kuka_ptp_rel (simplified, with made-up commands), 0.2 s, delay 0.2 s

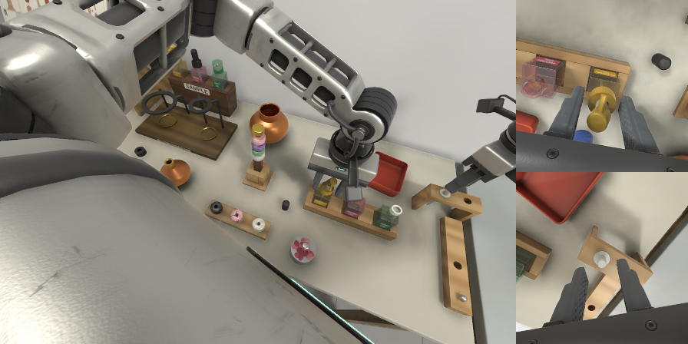R joints 74 30 -77 77 -105 92 -14, 524 -163 121, 0 0 -100, 86 -51 0, 34. L joints 91 23 -112 108 -96 70 -80, 373 55 86, 0 0 -100, -24 97 0, 40. Torso joints 393. Base. Head 37 57. Camera 96 42 503, 43 33 -84, 60 -80 0

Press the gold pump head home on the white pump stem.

L: PTP_REL {A1 1.55, A2 0.48, A3 1.03, A4 0.85, A5 1.67, A6 1.13, A7 -8.82}
